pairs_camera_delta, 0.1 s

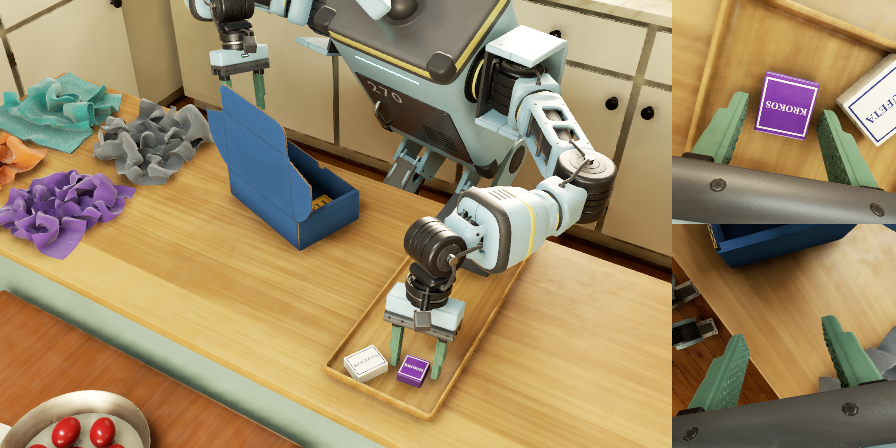R -186 -243 1621, 9 94 33, -79 27 -54, 60. L 125 218 1228, -9 89 45, -91 -26 33, 57. Base. Camera 987, -1 -76 -65

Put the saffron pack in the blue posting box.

L: position x=+0 y=+0 z=+0 grip=-3 | base forward=+0 left=+0 turn_left=+0.0
